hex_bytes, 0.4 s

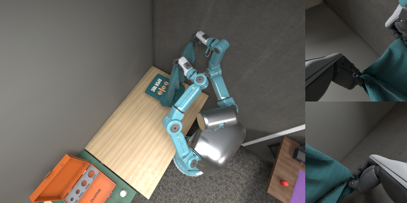R 263 773 818, -34 81 48, -46 -59 66, 0, tips 15 28 123, 21 43 123, 4 44 124. L 134 754 608, -40 73 55, 43 68 -59, 0, tips 16 -35 124, 22 -50 126, 4 -46 125. Base. Camera 1385, -2 91 42, 100 2 0

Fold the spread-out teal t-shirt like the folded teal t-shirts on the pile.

800800800800800800FF78008008008008008008008008007FD7FD7FE7FA7F97FCFFF800800800800800800800800800800800800
